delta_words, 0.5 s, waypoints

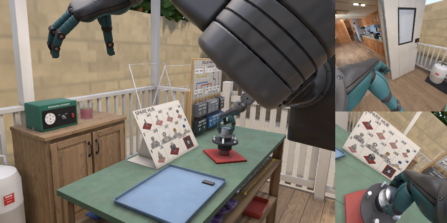R 314 408 1416, 0 100 0, -81 0 58, 45, tips 14 16 125, 24 76 126, 6 76 125, -11 43 55. L -174 -3 593, -28 88 39, 85 5 52, 96, tips 15 12 123, 21 -106 124, 4 -106 125, -13 -107 122. Base. Camera 1421, 0 21 98, 100 -2 0

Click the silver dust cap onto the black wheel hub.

R up 1 near 1 tipaway 0 open 18t500489500i500512500m500512500r500499503 L right 0 B500500500
